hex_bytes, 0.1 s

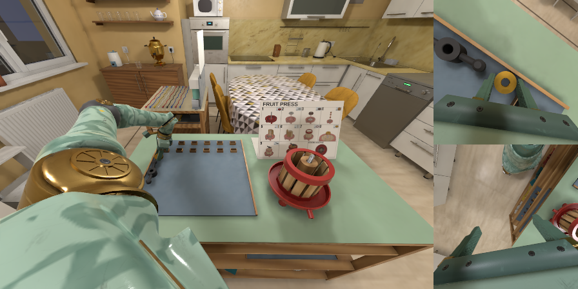R 413 185 -91, 0 100 0, -65 0 76, 110. L -311 539 555, -40 90 -16, -38 0 93, 45. Base. Head 50 40. Camera 563, 0 64 77, 100 0 0

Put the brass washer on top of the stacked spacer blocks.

8008008008008008000008108007DD800800800ADE800800800800800
